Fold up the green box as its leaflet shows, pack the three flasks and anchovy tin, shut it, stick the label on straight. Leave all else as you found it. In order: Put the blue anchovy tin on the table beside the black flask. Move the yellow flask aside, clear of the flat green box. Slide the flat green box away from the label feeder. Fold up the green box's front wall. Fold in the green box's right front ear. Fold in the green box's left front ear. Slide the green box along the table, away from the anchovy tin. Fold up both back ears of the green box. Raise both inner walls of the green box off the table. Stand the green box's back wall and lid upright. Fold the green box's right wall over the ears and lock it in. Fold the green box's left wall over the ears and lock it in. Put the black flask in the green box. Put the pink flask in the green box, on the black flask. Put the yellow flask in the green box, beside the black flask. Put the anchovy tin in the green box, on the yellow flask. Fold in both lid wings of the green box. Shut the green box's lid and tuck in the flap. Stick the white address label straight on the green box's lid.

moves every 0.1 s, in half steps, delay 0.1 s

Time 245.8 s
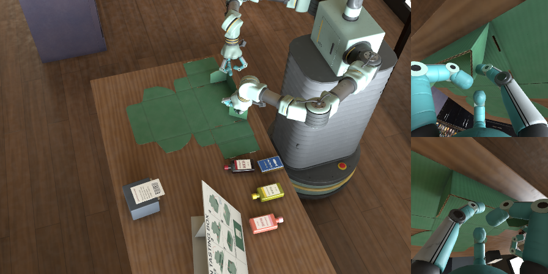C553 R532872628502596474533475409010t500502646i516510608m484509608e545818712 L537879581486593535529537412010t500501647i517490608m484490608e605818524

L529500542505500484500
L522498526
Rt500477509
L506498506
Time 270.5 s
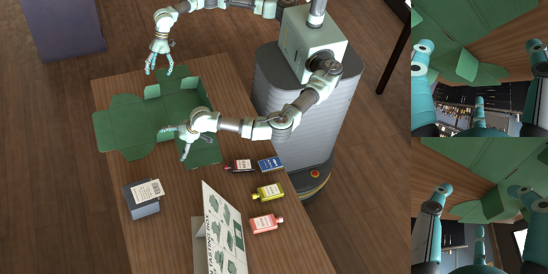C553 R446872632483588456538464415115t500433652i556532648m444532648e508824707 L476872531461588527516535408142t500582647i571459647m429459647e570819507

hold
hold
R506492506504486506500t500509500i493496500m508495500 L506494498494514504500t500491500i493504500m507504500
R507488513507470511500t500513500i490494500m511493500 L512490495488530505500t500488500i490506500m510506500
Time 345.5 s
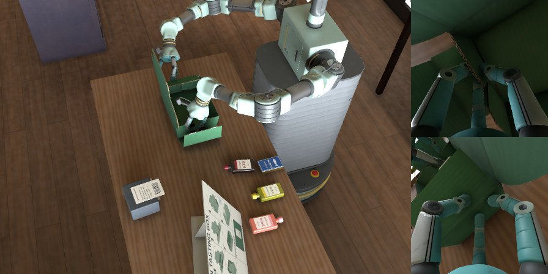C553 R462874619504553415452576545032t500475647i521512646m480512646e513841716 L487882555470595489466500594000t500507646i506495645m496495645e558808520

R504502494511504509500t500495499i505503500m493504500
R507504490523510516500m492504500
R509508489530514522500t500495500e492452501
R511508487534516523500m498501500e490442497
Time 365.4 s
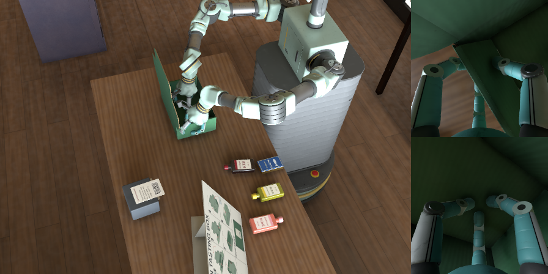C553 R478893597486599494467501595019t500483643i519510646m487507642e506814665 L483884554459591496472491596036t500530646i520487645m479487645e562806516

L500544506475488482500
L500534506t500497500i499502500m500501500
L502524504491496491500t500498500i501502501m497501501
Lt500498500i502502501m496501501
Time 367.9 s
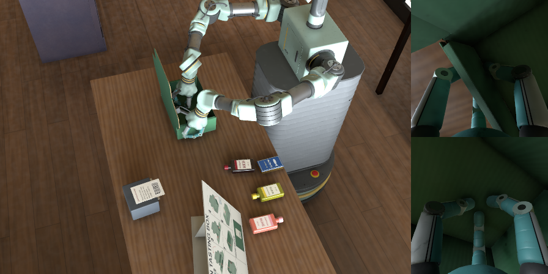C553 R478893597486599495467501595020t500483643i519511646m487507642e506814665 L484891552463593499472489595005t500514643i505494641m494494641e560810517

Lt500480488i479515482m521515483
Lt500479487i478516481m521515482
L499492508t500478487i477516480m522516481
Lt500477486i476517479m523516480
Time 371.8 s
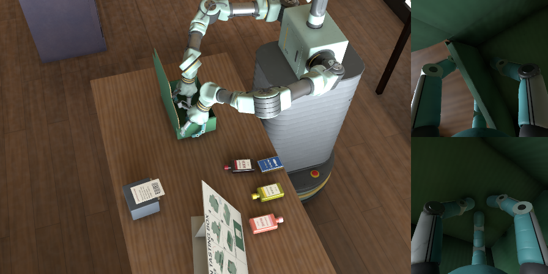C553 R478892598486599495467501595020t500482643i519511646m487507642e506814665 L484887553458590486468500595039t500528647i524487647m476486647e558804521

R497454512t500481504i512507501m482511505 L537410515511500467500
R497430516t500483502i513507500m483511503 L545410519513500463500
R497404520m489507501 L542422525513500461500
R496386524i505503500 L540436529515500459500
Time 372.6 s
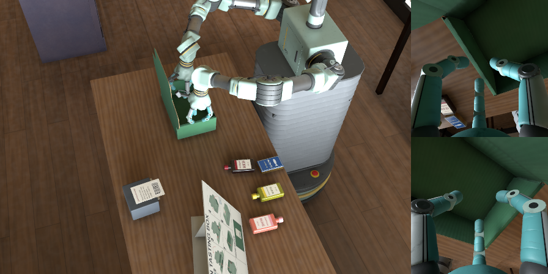C553 R477870602486599495467500595061t500462647i533519647m467519647e508799671 L494869559493600497467500595039t500528647i524487647m476486647e558792527

R502476506
R502492502 L502498502500500498500
L502498500
hold
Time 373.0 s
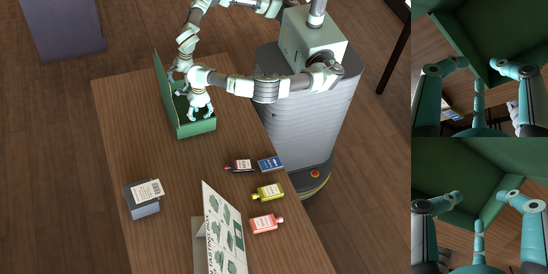C553 R476863604487599495467500595061t500462647i533519647m467519647e510795672 L495868562500600500468500595039t500528647i524487647m476486647e556793529

hold
L504506500
L504514500
L504522498
L504524498
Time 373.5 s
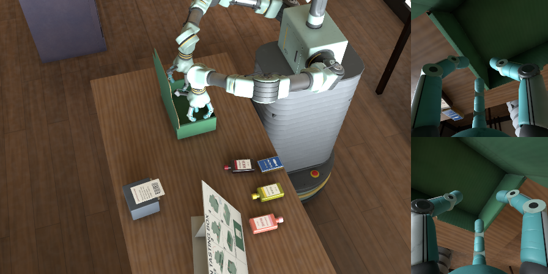C553 R476863604487599495467500595061t500462647i533519647m467519647e510795672 L496870562500600500468500595039t500528647i524487647m476486647e556794529

L502522500
L502526500i500499500
L502530500
L502532500
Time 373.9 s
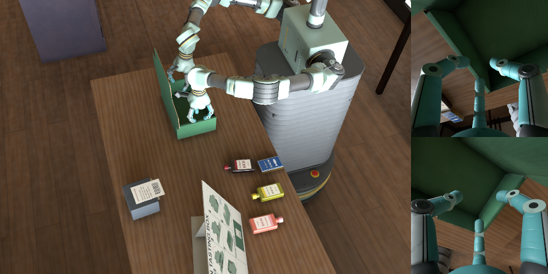C553 R477863604487599495467500595061t500462647i533519647m467519647e509795672 L496871562500600499467500595039t500528647i524487646m476487646e556794529

L502532500i499498501
L502532500m500499502
Li499498502
Li499498502
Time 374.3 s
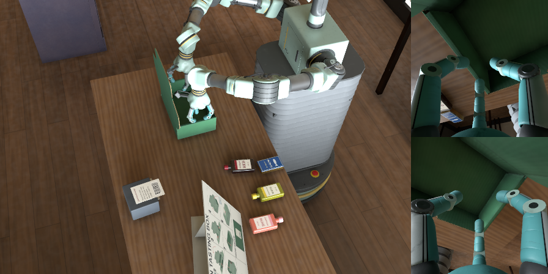C553 R477863604487599495467500595061t500462647i533519647m467519647e509795672 L496872562499600499467501594039t500528647i524487645m476487645e555795529

L504532498m501499503
hold
Li499498503
Li499497503
L504522498m501499504
L504504498m501499503
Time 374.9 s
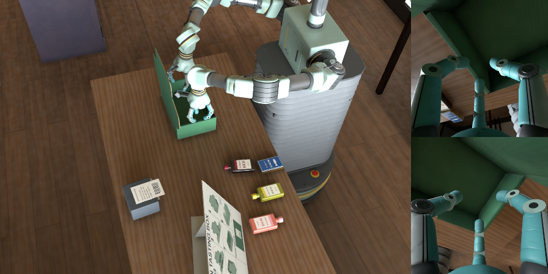C553 R477863604487599495467500595061t500462647i533519647m467519647e509795671 L495871562500600498467501594039t500528647i524487646m476486646e555795530

L504482498m501499503
L502458498
L504448498
L506452502i500501499m500500499
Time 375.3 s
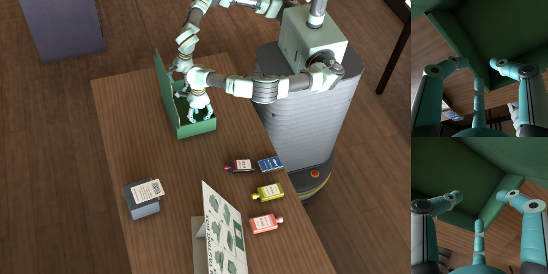C553 R476864604487599495467500595061t500462647i533519647m467519647e509795672 L495870562501600499468501595040t500528647i523484648m476486649e556793530

Li500502498m500501498
hold
Li501501499
hold
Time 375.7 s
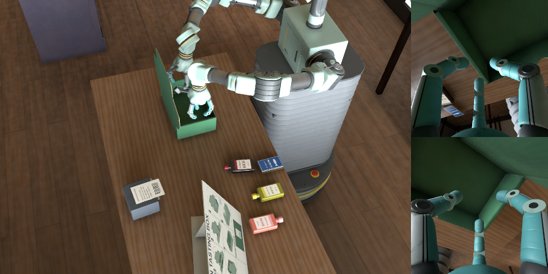C553 R476863604487599495467500595061t500462647i533519647m467519647e510795672 L496864562500600500468500595038t500528647i523486647m477486647e557790529

R501498508 L506498496t500504500i504498500m496498500
R501494540498500500500 L530496470500504502500t500512500i511494500m489494500
R498490578496500500500 L557496438500510504500t500520500i517490500m482490500
R496488608494500500500 L579496412500514506500t500525500i522487500m478487500
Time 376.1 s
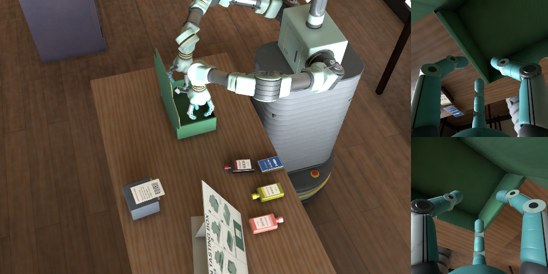C553 R476863605487599495467500594061t500462647i533519647m467519647e509795673 L497864561500600500468500595046t500532647i527484647m473485647e558790528

R495486622494500502500 L590496402497516508500t500520500i519489500m481489500
R495488626494500502500 L594496399497516508500m488493499
R494488628494500500500 L594496399498516506500e604496418
R494488628494500500500 L594496397500516506500t500502500e608500424
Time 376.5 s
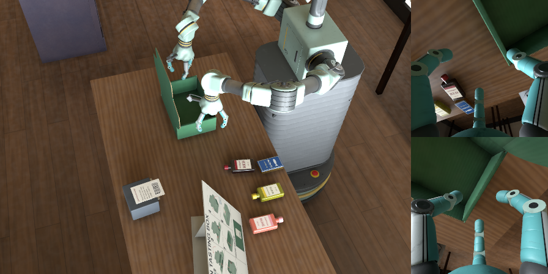C553 R475861622486599492467503594061t500462647i533519647m467519647e510794692 L509864546496600499475500597097t500557647i549472647m451472647e572789514

R495488626494500500500 L594496399500516506500
R495488626494498500500 L592500399500514506500e614526428
R495488620494498500500 L590506402498514506500e611542432
R497490588 L585520406498512504500e605560438
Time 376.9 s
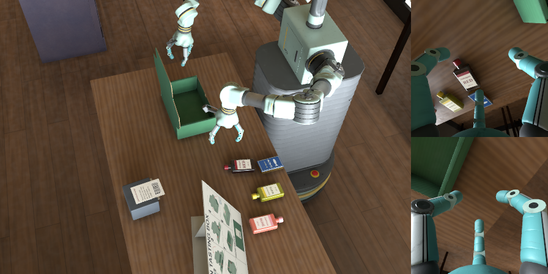C553 R474860642486598489467506594061t500462647i533519647m467519647e514794711 L523864530492600499484499599101t500559647i551471647m450471646e590789501

R500494552 L581534412498510504500e596568447
L572556419498508502500
L563572431
L544560453e544550479
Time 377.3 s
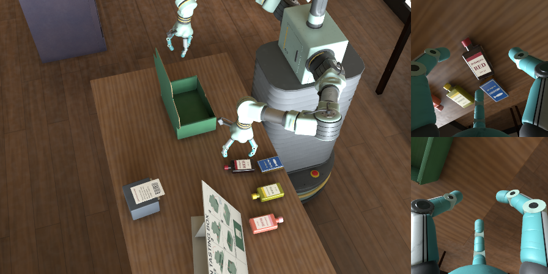C553 R473859653487598486466508594061t500462647i533519647m467519647e518795721 L536868516490599499490500599101t500559647i551471647m450471646e607799492

hold
L511512493
L504500500
hold
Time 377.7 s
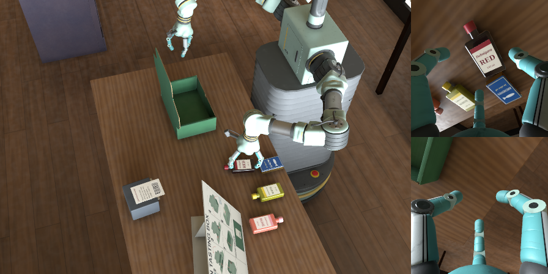C553 R473859653487598487466508594061t500462647i533519647m467519647e518795721 L541876510490599499491500600101t500559647i551471647m450471646e613806489

R502498500
hold
hold
hold
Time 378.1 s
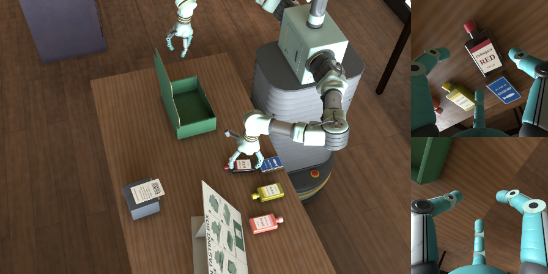C553 R473859653487598487466508594061t500462647i533519647m467519647e518795721 L541876510490599499491500600101t500559647i551471647m450471646e614806489

hold
L504526500
L506552500
L506570500
L504568502
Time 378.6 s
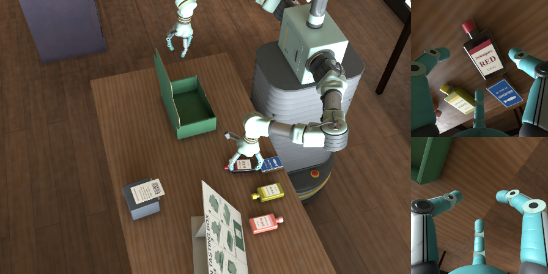C553 R473859653487598487466508594061t500462647i533519647m467519647e518795721 L541882510490599499491500600101t500559647i551471647m450471646e613808489

L502556502
L502542502
L502526502
hold
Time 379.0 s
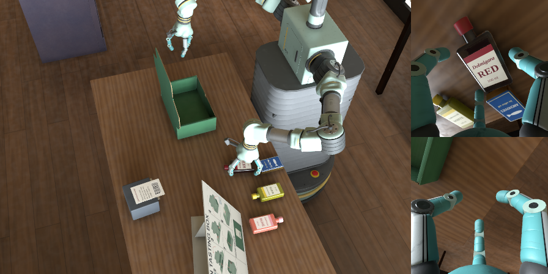C553 R473859653487598487466508594061t500462647i533519647m467519647e518795721 L541890510490599499491500600101t500559647i551471647m450471646e612811489

hold
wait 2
Lt500490500i493504500m508504500
Lt500487500i490506500m511506500
Li490506500m511506500
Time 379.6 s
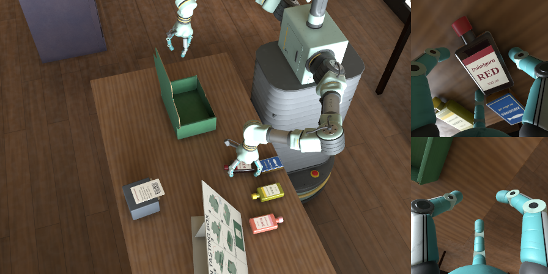C553 R473859653487598487466508594061t500462647i533519647m467519647e518795721 L542891510490599499491500600099t500557647i550471647m450471646e611812488

Li490506500m510506500
Lt500502500i496503500m504503500
Li496503500m499500500
Lt500499500i499501500m500501500
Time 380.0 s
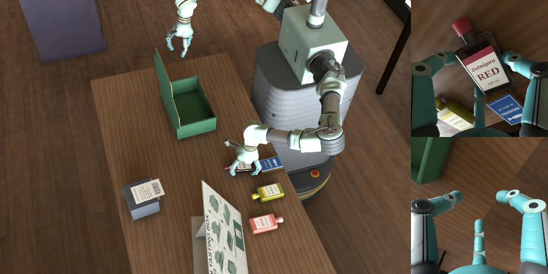C553 R473859653487598487466508594061t500462647i533519647m467519647e518795721 L541891510490599499491500600077t500548647i539477647m461477647e611812488

Lt500489499i489507498m511507498
Lt500480496i478513494m523514494
Lt500475494i472517489m529517490
Lt500475494i478517491m522516492
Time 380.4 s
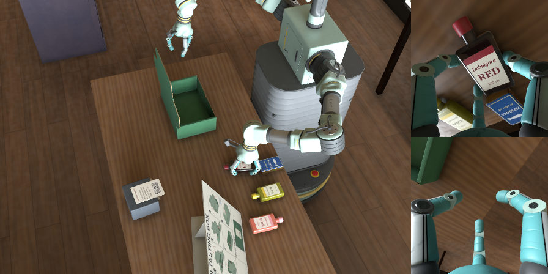C553 R473859653487598487466508594061t500462647i533519647m467519647e518795721 L542891510490599499491500600065t500547647i530479646m470479645e612812488

Lt500474494i486518494m514517494
Lt500479496i492512497m508512497
Lt500483497i497509499m502509499
Lt500487498i501507500m499507500
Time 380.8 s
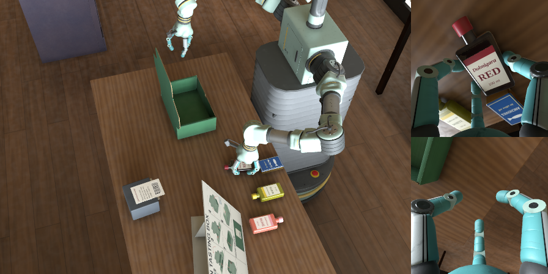C553 R473859653487598487466508594061t500462647i533519647m467519647e518795721 L542891510490599499491500600057t500547647i523479644m477479644e612812488

Lt500489498i504506500m496506500
L502492502t500492499i506505501m494504501
L500464504t500493500i507504501m493504501
L498430506m493504501
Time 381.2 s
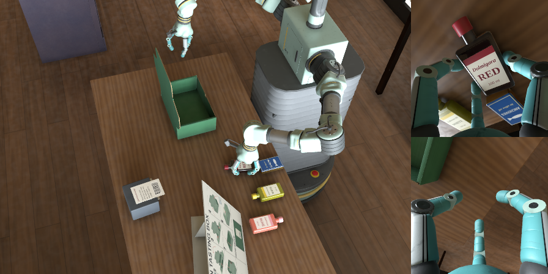C553 R473859653487598487466508594061t500462647i533519647m467519647e518795721 L542891510490599499491500600060t500548647i525478645m475478645e612812488

L495398510t500491499i501505499m499505499
L493380516t500487498i496507498m504507498
L484382527t500482497i491510497m510510497
L473390538500498500500i490511497m510511497
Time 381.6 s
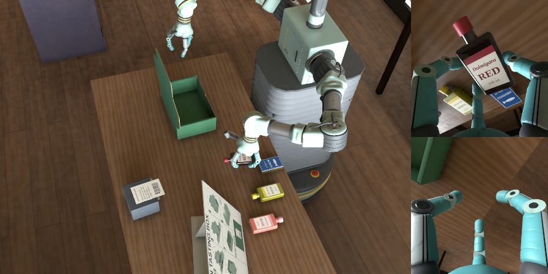C553 R473859653487598487466508594061t500462647i533519647m467519647e518795721 L541877511489599499491500600062t500548647i528478645m473479645e613807489

L460414553500494500500i491510497m509510497e448444524
L449434568500492500500t500484497i494509497m506509497
L435458585500490500500t500486497i496508498m504507498
L427476597500490500500t500487498i498507499m502507499
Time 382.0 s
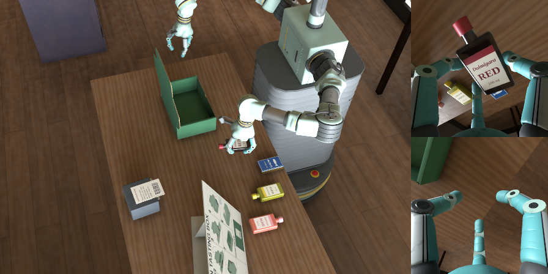C553 R473859653487598487466508594061t500462647i533519647m467519647e518795721 L534864519489599498488500599061t500548647i526479645m474479645e607799492

L420490606500488500500t500488498i499506499m501506499
L418496610502488500500
L418496610502488500500
L418496610502488502500i498507499m502507499
